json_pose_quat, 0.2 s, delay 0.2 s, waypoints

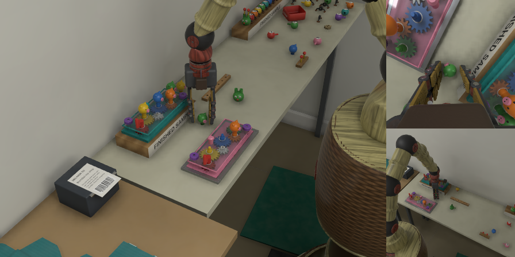R 577 -72 32, -1 -1 -100, 95 31 -1, 43. Base. Camera 247 1080 931, 23 -75 -62, -96 -28 -2
{"arm": {"position": [0.577, -0.072, 0.032], "rotation": [0.002, -0.589, -0.808, 0.005], "gripper": 0.043}, "base": [0.000, 0.000, 0.000]}

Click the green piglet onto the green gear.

{"arm": {"position": [0.578, -0.073, 0.032], "gripper": 0.021}, "base": [0.000, 0.001, 0.000]}
